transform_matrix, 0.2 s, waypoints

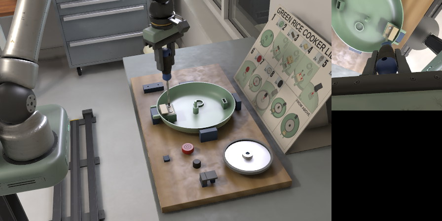R 474 36 216, -1 1 -100, -83 -55 0, 33. Camera 349 -932 778, 9 79 -60, 98 -17 -7
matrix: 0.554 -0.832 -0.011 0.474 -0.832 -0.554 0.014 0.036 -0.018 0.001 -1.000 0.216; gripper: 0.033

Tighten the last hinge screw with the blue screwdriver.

matrix: 0.100 -0.995 -0.010 0.474 -0.995 -0.100 0.007 0.036 -0.008 0.009 -1.000 0.214; gripper: 0.001
